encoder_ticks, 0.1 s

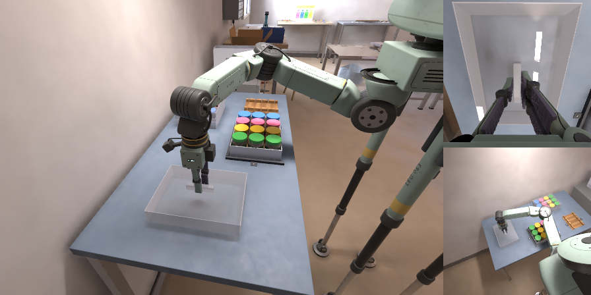R joints 17 108 -93 91 -72 86 71, 703 267 69, 0 0 -100, 3 -100 0, 13. Torso joints 596. Base. Camera 546 680 506, 18 -80 -58, -98 -21 -1
2242,3281,984,3082,1231,3031,2858,13,596,0,0,2048

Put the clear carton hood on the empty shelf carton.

2242,3288,991,3078,1238,3039,2856,9,596,0,0,2048
